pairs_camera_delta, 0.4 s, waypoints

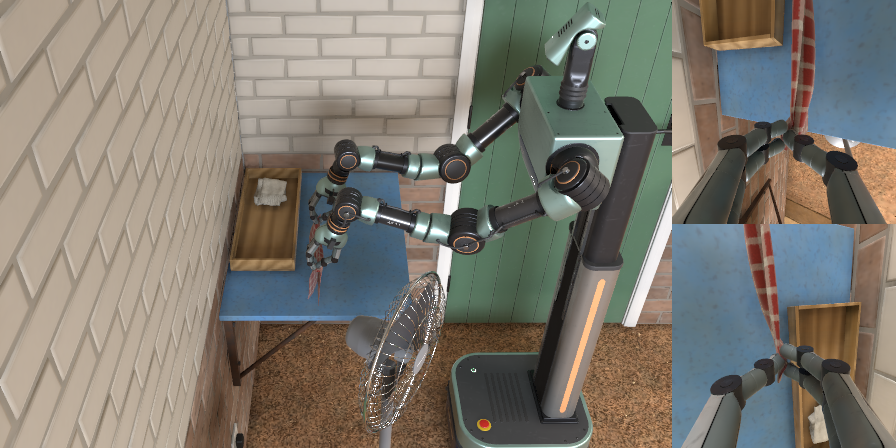R -53 -19 2161, -36 76 54, -93 -29 -21, 0, tips 0 -7 146, 12 4 147, -12 6 146. L -54 110 2005, -37 69 63, 93 29 23, 0, tips 0 7 146, 12 -4 147, -12 -6 147. Base. Camera 2322, -1 -78 -63

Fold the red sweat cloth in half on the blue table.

R: position x=+3 y=+10 z=+9 rotation rx=+0.1 ry=-0.4 rz=+0.9 thumb thumb_x=+0 thumb_y=+12 thumb_z=-6 index index_x=+0 index_y=-10 index_z=-5 middle middle_x=+0 middle_y=-9 middle_z=-4 | L: position x=+2 y=+10 z=+7 rotation rx=+1.9 ry=-0.3 rz=+1.0 grip=+1 thumb thumb_x=+0 thumb_y=-13 thumb_z=-6 index index_x=+0 index_y=+11 index_z=-5 middle middle_x=+0 middle_y=+10 middle_z=-4 | base forward=-1 left=+1 turn_left=+0.0
